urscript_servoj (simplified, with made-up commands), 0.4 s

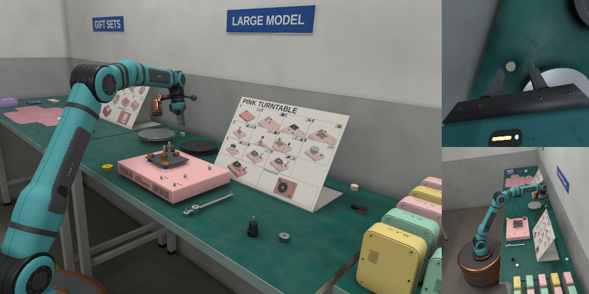R joints -69 32 67 -8 78 -104, 422 841 58, 15 -1 -99, -9 -100 -1, 50. Base. Camera 579 -756 460, 2 95 -30, 100 -1 3
servoj([-1.2003, 0.5510, 1.1711, -0.1467, 1.3671, -1.8193])
rq_move(140)
set_base([0.000, 0.000, 0.0000])

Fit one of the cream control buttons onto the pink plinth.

servoj([-1.2100, 0.5779, 1.1439, -0.1657, 1.3628, -1.8596])
set_base([0.000, 0.000, 0.0001])
